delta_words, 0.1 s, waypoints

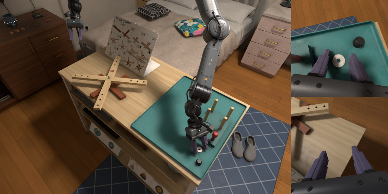R -481 640 1139, -3 79 -61, -100 0 5, 56. L 262 802 403, 24 82 -52, -91 0 -42, 46. Base. Camera 825, 0 74 68, 100 0 0

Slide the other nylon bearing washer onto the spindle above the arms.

R right 0 tipaway 0 L right 0 close 40 B500500500
